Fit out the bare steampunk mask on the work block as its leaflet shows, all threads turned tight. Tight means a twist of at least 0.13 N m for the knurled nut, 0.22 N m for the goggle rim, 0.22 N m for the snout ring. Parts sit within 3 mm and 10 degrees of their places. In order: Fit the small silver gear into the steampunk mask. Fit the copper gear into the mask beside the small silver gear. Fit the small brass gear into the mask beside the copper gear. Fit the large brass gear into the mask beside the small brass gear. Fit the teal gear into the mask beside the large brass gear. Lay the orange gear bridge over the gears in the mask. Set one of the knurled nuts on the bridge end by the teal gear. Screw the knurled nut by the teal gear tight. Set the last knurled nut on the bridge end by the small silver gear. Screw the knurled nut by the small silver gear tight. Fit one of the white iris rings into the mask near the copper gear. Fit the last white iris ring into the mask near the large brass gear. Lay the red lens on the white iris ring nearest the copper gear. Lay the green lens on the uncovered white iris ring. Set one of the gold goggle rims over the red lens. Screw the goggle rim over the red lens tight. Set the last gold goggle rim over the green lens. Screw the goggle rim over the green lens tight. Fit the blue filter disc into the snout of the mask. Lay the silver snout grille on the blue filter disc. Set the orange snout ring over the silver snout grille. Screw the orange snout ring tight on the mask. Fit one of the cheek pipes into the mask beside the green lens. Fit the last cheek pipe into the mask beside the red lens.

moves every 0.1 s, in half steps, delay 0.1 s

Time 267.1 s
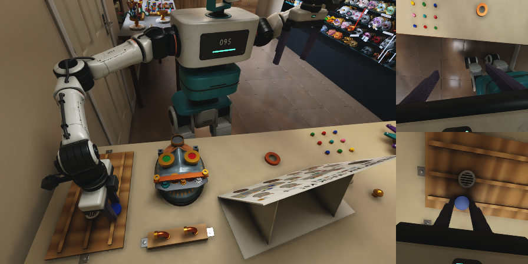C545 R442647311500600500485500599041e412572379 L596577432500600500407500462128e644528487

R502462504
R514448519500496500500
R527440536500490500500
R539440553500478500500
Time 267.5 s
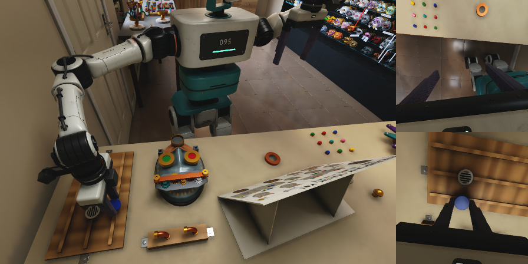C545 R444638314500600500482500598041e409569381 L596577432500600500407500462128e644528487

R546444564502468498500
R550448568502460500500
R552448568502458500500
R548454566502460500500
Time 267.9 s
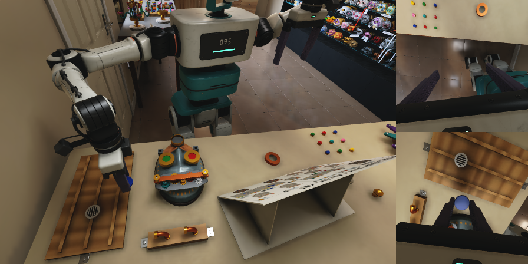C545 R454625328499600499458501591041e405566385 L596577432500600500407500462128e644528487

R543462558502464500500
R534476545504472500500
R527488534504478498500
R527498534502480498500
